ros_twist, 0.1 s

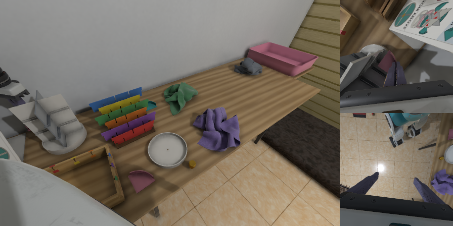R 310 -291 344, 0 0 -100, 58 81 0, 128. L 265 786 131, 0 0 -100, -26 97 0, 4. Base. Camera 143 38 584, 64 33 -69, 46 -89 0

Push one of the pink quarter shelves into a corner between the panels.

right_twist: {linear: {x: 0.000, y: 0.000, z: 0.000}, angular: {x: 0.00, y: 0.00, z: 0.00}}
right_gripper: {position: 0.128}
left_twist: {linear: {x: 0.017, y: -0.079, z: -0.011}, angular: {x: 0.01, y: 0.02, z: 0.11}}
left_gripper: {position: 0.000}
cmd_vel: {linear: {x: 0.000, y: 0.000}, angular: {z: 0.00}}
